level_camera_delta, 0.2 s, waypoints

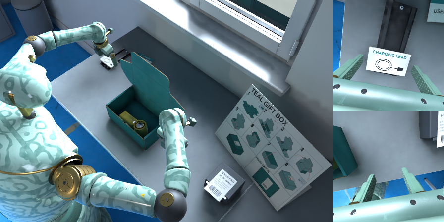R 16 1079 563, 0 100 -1, 71 -1 -70, 60. L -317 1222 1188, 11 99 9, 72 -2 -69, 110. Base. Camera 1261, 0 82 57, 100 0 0

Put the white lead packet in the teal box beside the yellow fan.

R500500500 L501508501500500500500 B500500500
